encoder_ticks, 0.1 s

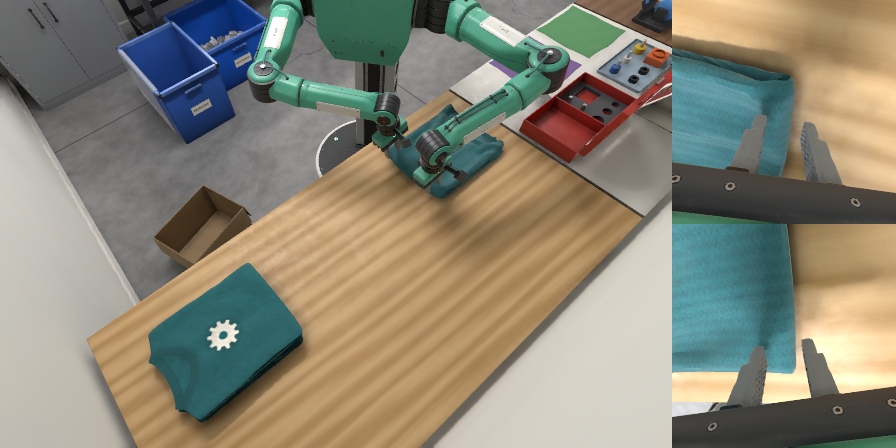R joints 86 -3 -94 88 -85 79 35, 453 181 875, -15 11 -98, 81 -56 -18, 34. L joints 95 52 -105 99 94 -89 -79, 566 329 878, -16 11 -98, 80 -57 -19, 34. Torso joints 579. Base. Camera 1341 307 1900, -48 -19 -86, -27 96 -7
3028,2019,975,3054,1077,2952,2442,34,3133,2642,850,3176,3115,1032,1146,34,579,0,0,2048

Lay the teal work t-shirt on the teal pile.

3021,2018,969,3053,1070,2945,2442,34,3125,2642,848,3177,3104,1043,1149,34,579,0,0,2048
